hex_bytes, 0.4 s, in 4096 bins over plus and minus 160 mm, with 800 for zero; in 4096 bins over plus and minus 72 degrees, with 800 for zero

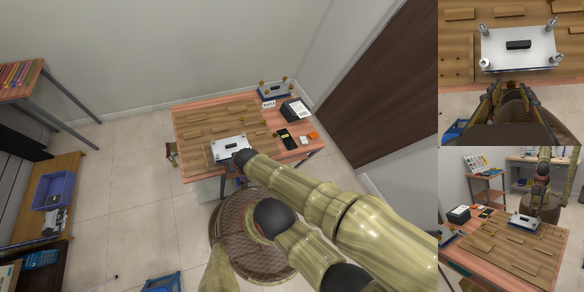R 65 696 268, -7 95 31, 97 0 23, 41. Camera 759, 0 88 48, 100 0 0

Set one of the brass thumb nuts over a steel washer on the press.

7F88028D080780D7DCB01
